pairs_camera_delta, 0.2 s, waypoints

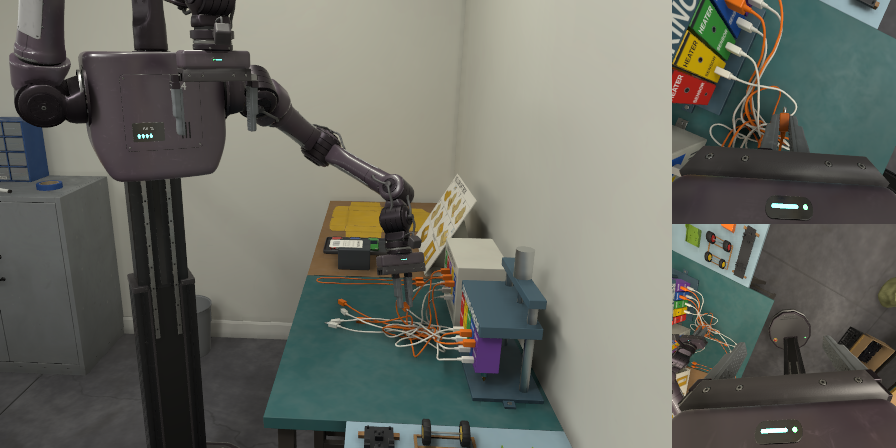R -200 -165 927, -1 96 29, -89 13 -44, 110. L 169 194 1355, 10 99 -8, -96 7 -26, 13. Base. Camera 706, 0 -96 -29

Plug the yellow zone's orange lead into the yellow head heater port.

R: position x=+0 y=+0 z=+0 | L: position x=+28 y=-6 z=-15 rotation rx=-0.7 ry=-19.9 rz=-6.8 grip=-13
